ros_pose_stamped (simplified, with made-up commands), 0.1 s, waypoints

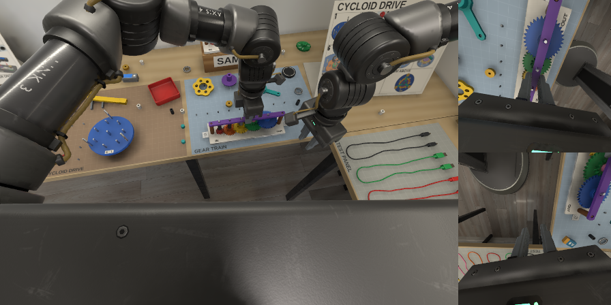R 380 -220 121, 0 0 -100, 91 41 0, 24. L 492 -64 74, 0 0 -100, -99 -16 0, 14. Base. Camera 111 -1 629, 42 0 -91, -1 -100 0
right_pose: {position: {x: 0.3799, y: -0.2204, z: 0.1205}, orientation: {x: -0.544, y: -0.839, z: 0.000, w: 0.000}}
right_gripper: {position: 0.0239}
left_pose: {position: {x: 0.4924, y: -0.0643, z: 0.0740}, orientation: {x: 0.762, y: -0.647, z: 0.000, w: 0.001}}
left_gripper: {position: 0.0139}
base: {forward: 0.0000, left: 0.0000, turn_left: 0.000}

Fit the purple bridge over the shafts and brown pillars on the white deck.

right_pose: {position: {x: 0.3800, y: -0.2204, z: 0.1205}, orientation: {x: -0.548, y: -0.837, z: -0.001, w: 0.005}}
left_pose: {position: {x: 0.4924, y: -0.0644, z: 0.0730}, orientation: {x: 0.759, y: -0.651, z: 0.000, w: -0.002}}
left_gripper: {position: 0.0259}
base: {forward: 0.0003, left: 0.0000, turn_left: 0.001}
